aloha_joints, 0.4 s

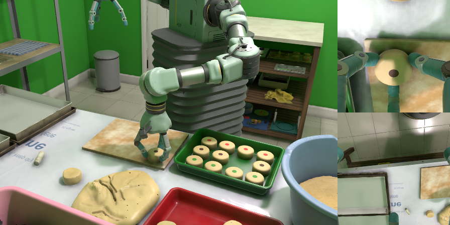R joints 111 21 -83 97 -113 126 125, 449 -55 333, 0 0 -100, 0 100 0, 142, tips 0 -82 147, 71 41 147, -71 41 147. L joints 70 61 -78 81 -129 99 -34, 506 462 34, 0 0 -100, 93 -38 0, 46, tips 0 31 146, 27 -15 146, -27 -16 146. Torso joints 333. Base. Camera 963 1281 649, -47 -76 -45, -86 52 2
[1.215, 1.065, -1.357, 1.407, -2.259, 1.736, -0.587, 0.32, 0.000, 0.031, 0.146, 0.027, -0.015, 0.146, -0.027, -0.016, 0.146, 1.940, 0.363, -1.456, 1.692, -1.968, 2.198, 2.185, 1.00, 0.000, -0.082, 0.147, 0.071, 0.041, 0.147, -0.071, 0.041, 0.147, 0.333, 0.000, 0.000, 0.000]

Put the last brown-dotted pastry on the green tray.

[1.280, 1.183, -1.357, 1.519, -2.251, 1.821, -0.600, 0.21, 0.000, 0.024, 0.145, 0.021, -0.012, 0.144, -0.019, -0.011, 0.144, 1.941, 0.363, -1.455, 1.694, -1.968, 2.198, 2.187, 1.00, 0.000, -0.082, 0.147, 0.071, 0.041, 0.147, -0.071, 0.041, 0.147, 0.333, 0.000, 0.000, 0.000]
